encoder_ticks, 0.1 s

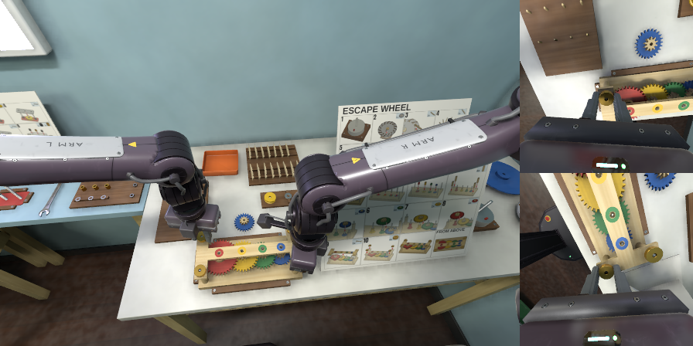R joints 101 35 -119 125 -66 -6 -76, 343 -123 96, 0 0 -100, 96 -29 0, 26. L joints 99 30 -115 107 -68 1 -27, 429 112 97, 0 0 -100, -21 -98 0, 26. Torso joints 818. Base. Head -6 49. Camera 134 -8 666, 65 -7 -75, -10 -99 0
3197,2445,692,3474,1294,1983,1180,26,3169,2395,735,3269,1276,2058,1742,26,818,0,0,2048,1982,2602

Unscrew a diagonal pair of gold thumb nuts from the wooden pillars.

3220,2434,666,3475,1316,1995,853,16,3137,2407,775,3264,1246,2037,2061,16,819,0,0,2048,1982,2602
